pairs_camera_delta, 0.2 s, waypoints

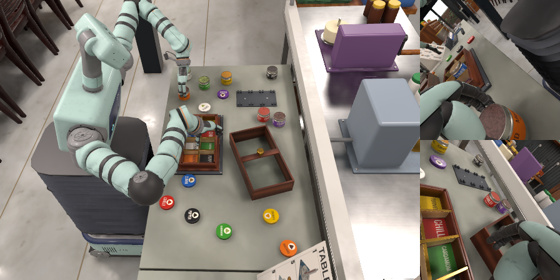R -6 -5 1256, 4 63 77, 86 -41 29, 73, tips 13 -3 104, 20 82 106, 5 82 106. L -120 -222 1533, 5 64 76, -5 -76 65, 44, tips 12 -11 104, 21 -67 105, 5 -67 105. Base. Camera 1873, -5 -64 -77

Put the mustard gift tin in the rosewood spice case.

R: position x=+35 y=+40 z=-35 rotation rx=+0.3 ry=+4.1 rz=+5.0 grip=-1 thumb thumb_x=+0 thumb_y=+0 thumb_z=+0 index index_x=+0 index_y=+0 index_z=+0 middle middle_x=+0 middle_y=+1 middle_z=+0 | L: position x=+2 y=+4 z=-32 rotation rx=+0.0 ry=+0.1 rz=+0.1 grip=-13 thumb thumb_x=+3 thumb_y=-36 thumb_z=-11 index index_x=-2 index_y=+19 index_z=-4 middle middle_x=+0 middle_y=+19 middle_z=-5 | base forward=+0 left=+1 turn_left=+0.1
